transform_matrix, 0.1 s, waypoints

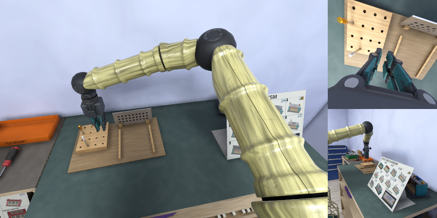R 678 247 145, 0 -1 -100, 8 -100 1, 15. Base. Head -5 41. Camera 134 -8 693, 75 -7 -65, -9 -100 0
matrix: 0.997 0.078 0.002 0.678 0.078 -0.997 -0.013 0.247 0.001 0.013 -1.000 0.145; gripper: 0.015
base: 0.000 0.000 0.000
head: -0.091 0.712

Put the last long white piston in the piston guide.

matrix: 0.998 0.056 0.009 0.661 0.056 -0.998 -0.011 0.320 0.008 0.011 -1.000 0.143
head: -0.103 0.711
